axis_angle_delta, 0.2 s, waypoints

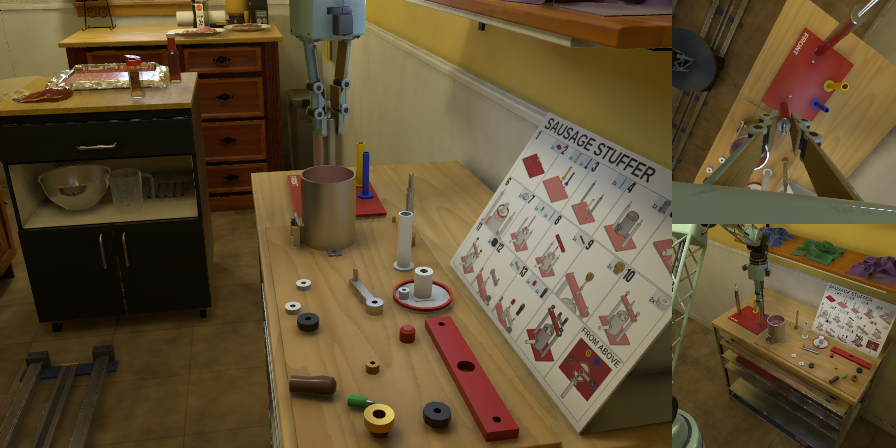R 829 222 1069, 0 0 -100, 91 40 0, 24. Base. Camera 656 -947 1378, 14 90 -41, 99 -16 -1

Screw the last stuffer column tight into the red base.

position: 0.1 -0.1 0.0; rotation: 0.00 0.00 -1.00 21.0; gripper: 0.0
base: 0.0 0.0 0.0
